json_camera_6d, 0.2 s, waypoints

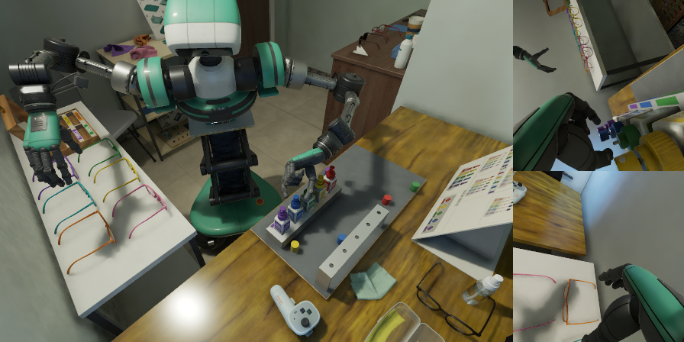R -471 -16 662, 5 71 70, 21 68 -70, 96, tips 15 -12 123, 21 106 124, 4 106 125, -13 107 122, -28 104 102. L 111 66 722, -15 96 -25, 98 10 -19, 26, tips 15 -19 125, 15 -76 125, 6 -43 74, -10 -40 66, -21 -39 60. Base. Camera 706, -5 -71 -70
{"right": {"position": [-0.471, -0.016, 0.662], "rotation": [0.977, -0.183, 0.110, 0.207, 0.682, -0.702], "gripper": 0.096, "thumb": [0.015, -0.012, 0.123], "index": [0.021, 0.106, 0.124], "middle": [0.004, 0.106, 0.125], "ring": [-0.013, 0.107, 0.122], "little": [-0.028, 0.104, 0.102]}, "left": {"position": [0.111, 0.066, 0.722], "rotation": [0.158, 0.277, 0.948, 0.976, 0.104, -0.193], "gripper": 0.026, "thumb": [0.015, -0.019, 0.125], "index": [0.015, -0.076, 0.125], "middle": [0.006, -0.043, 0.074], "ring": [-0.010, -0.040, 0.066], "little": [-0.021, -0.039, 0.060]}, "base": [0.000, 0.000, 0.000]}

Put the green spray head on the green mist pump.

{"right": {"position": [-0.471, -0.016, 0.662], "rotation": [0.977, -0.183, 0.110, 0.207, 0.682, -0.702], "gripper": 0.096, "thumb": [0.015, -0.012, 0.123], "index": [0.021, 0.106, 0.124], "middle": [0.004, 0.106, 0.125], "ring": [-0.013, 0.107, 0.122], "little": [-0.028, 0.104, 0.102]}, "left": {"position": [0.112, 0.058, 0.712], "rotation": [0.135, 0.250, 0.959, 0.985, 0.068, -0.156], "gripper": 0.026, "thumb": [0.015, -0.019, 0.125], "index": [0.015, -0.075, 0.125], "middle": [0.006, -0.043, 0.074], "ring": [-0.010, -0.040, 0.066], "little": [-0.021, -0.039, 0.060]}, "base": [0.000, 0.000, 0.000]}
